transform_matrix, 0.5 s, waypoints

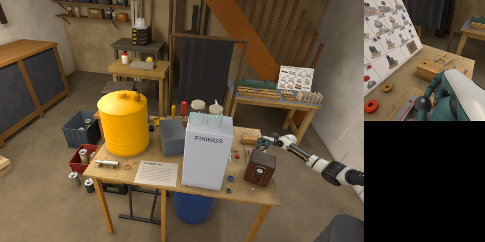R 585 -558 85, 41 36 -84, 66 -75 1, 14, tips 17 26 107, 18 65 108, 6 45 65, -10 42 58, -21 41 52. Base. Camera 403 654 1038, 48 -67 -57, -79 -61 5
matrix: 0.624 0.664 0.412 0.585 0.558 -0.748 0.359 -0.558 0.546 0.006 -0.838 0.085; gripper: 0.014; thumb: 0.017 0.026 0.107; index: 0.018 0.065 0.108; middle: 0.006 0.045 0.065; ring: -0.010 0.042 0.058; little: -0.021 0.041 0.052
base: 0.000 0.000 0.000

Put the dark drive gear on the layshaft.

matrix: 0.625 0.663 0.413 0.586 0.558 -0.749 0.359 -0.558 0.547 0.006 -0.837 0.056; gripper: 0.000; thumb: 0.016 0.029 0.105; index: 0.018 0.060 0.106; middle: 0.006 0.045 0.064; ring: -0.010 0.043 0.058
base: 0.000 0.000 -0.001
